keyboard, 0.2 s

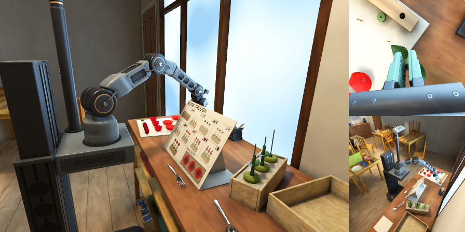R 172 350 1280, 25 87 44, 86 1 -50, 10. Base. Camera 500, 0 28 96, 100 0 0

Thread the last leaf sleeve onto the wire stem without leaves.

> d20 r14 s53 e5 x9
